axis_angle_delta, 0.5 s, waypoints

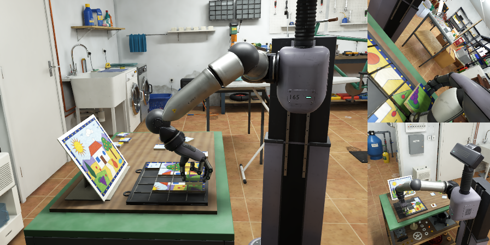R 444 -284 865, 0 0 -100, -25 97 0, 46, tips 13 8 105, 20 66 106, 6 66 105, -8 35 47. Base. Camera 1232 -32 1266, -91 -32 -27, -33 94 -4

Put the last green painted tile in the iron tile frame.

position: -0.4 -0.2 0.2; rotation: -0.27 -0.96 -0.05 0.4; gripper: 3.1; thumb: 0.2 1.2 -0.1; index: -0.1 -0.6 -0.1; middle: 0.0 -0.5 -0.1; ring: 0.0 0.1 -0.1
base: 3.5 0.8 0.0
